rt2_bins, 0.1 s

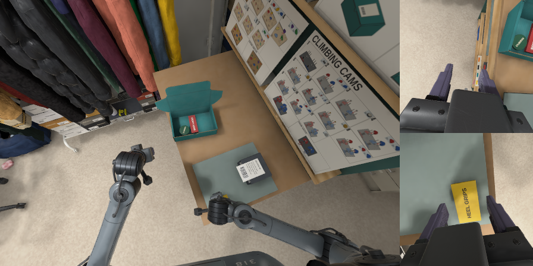R 165 -101 52, 5 -19 -98, -98 -22 0, 73. L 418 198 179, 41 5 -91, 12 -99 0, 50. Base. Head -9 69. Camera 215 -8 855, 36 -5 -93, -15 -99 0

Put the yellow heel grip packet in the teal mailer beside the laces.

0 128 128 121 128 128 128 57 128 128 128 128 128 128 120 128 128 128 128 128
